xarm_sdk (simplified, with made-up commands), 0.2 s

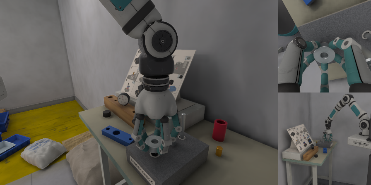R 595 -64 96, 0 0 -100, 61 -79 0, 44, tips 0 -30 146, 28 -9 146, 17 24 146, -18 25 146, -30 -10 147. Camera 470 -358 342, 26 91 -32, 96 -29 -2
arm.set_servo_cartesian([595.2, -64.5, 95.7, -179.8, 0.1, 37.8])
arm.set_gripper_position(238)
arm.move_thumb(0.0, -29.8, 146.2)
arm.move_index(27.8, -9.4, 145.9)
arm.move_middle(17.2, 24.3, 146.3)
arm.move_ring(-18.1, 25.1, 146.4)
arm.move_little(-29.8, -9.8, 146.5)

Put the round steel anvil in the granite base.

arm.set_servo_cartesian([596.6, -63.5, 82.1, -179.9, 0.0, 37.8])
arm.set_gripper_position(160)
arm.move_thumb(0.0, -13.8, 139.2)
arm.move_index(8.8, -1.7, 135.9)
arm.move_middle(3.4, 4.6, 135.4)
arm.move_ring(-4.2, 5.6, 135.5)
arm.move_little(-6.7, -1.0, 134.6)
